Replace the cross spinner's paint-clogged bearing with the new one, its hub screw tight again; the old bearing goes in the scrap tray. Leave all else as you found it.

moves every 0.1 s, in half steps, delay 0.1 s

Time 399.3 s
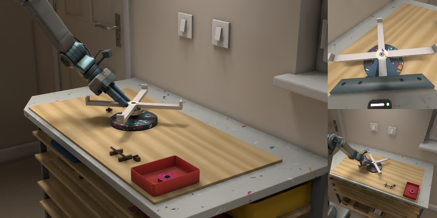C519 R471628639573567486481500402024e383522615

hold
R500488500499498502500
R497466501498498506497
R490462516497488516500
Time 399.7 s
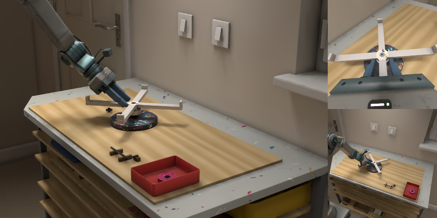C519 R471626639572568486482500402038e383521614

R479476537493472532500e510482444
R472490552492460544497e541492423
R467496554491454550500e557508424
R462500557491450552497e566524438
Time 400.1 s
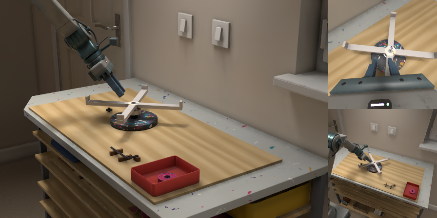C519 R466622647556583495503492400032e385518603

R458504562490448556500e572542455
R457510559489448557497
R458528555490450556500
R463546547492458548500
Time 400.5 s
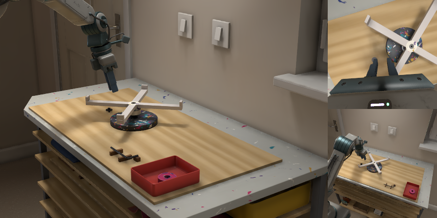C519 R457623659519598502542493410026e400525594

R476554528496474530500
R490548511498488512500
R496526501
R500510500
